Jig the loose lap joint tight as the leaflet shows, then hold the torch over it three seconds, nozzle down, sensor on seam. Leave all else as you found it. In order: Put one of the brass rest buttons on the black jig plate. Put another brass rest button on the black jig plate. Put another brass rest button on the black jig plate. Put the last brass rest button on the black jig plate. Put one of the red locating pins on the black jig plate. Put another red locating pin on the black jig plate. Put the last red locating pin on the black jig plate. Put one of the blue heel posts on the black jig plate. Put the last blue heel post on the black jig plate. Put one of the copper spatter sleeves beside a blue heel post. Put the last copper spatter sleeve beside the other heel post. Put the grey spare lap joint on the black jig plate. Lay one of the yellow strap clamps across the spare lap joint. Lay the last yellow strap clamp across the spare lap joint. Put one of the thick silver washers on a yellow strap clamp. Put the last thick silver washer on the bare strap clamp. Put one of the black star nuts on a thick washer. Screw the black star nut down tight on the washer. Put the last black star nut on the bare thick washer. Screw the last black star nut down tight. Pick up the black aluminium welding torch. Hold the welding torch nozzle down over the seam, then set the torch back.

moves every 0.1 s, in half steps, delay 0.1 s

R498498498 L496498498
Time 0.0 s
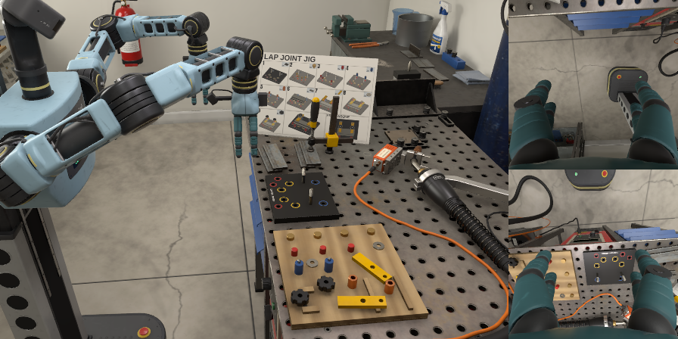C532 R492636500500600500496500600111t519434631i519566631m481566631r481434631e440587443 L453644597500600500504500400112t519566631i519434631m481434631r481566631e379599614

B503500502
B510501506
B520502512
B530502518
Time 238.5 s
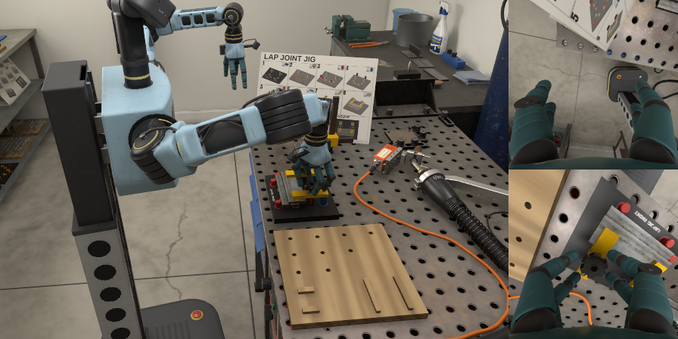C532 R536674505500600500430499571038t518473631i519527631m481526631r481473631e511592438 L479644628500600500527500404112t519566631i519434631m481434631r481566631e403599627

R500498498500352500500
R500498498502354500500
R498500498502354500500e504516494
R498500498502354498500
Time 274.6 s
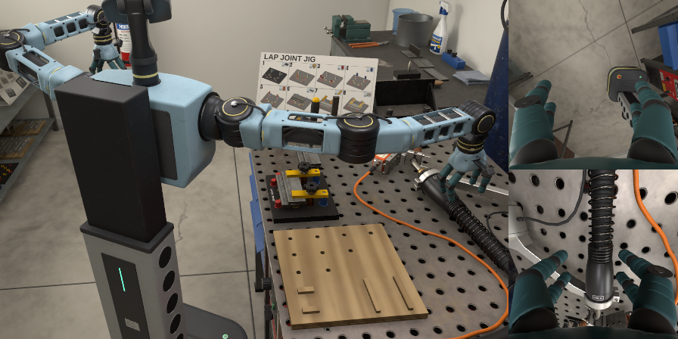C532 R634671495514599510404516477069t519457631i519543631m481543631r481457631e553618468 L370644626500600500592500460112t519566631i519434631m481434631r481566631e322599567

R496498500
hold
hold
R496516496
R494536496498502500500
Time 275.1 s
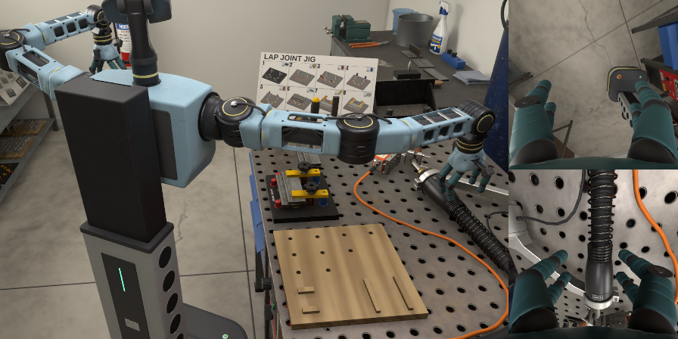C532 R634671495514599510404516477069t519457631i519543631m481543631r481457631e553619467 L370644626500600500592500460112t519566631i519434631m481434631r481566631e322599567

R494556494
R494564494498502500500
R494564494
R496560496
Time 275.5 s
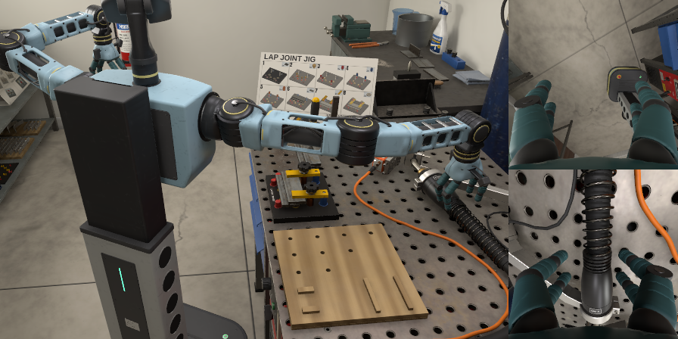C532 R633680494514599509404515478069t519457631i519543631m481543631r481457631e553620467 L370644626500600500592500460112t519566631i519434631m481434631r481566631e322599567

R496548498
R498536498
R498520500500500498500
hold
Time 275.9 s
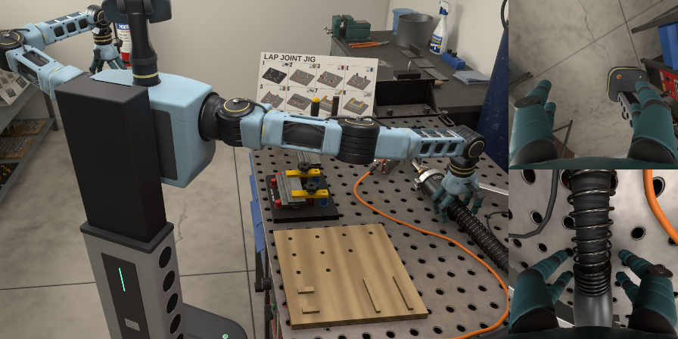C532 R633689494514599508404515478069t519457631i519543631m481543631r481457631e553621468 L370644626500600500592500460112t519566631i519434631m481434631r481566631e322599567

hold
R498498498t500504500i500495500m500495500r500505500
hold
Rt500504500m500495500r500505500
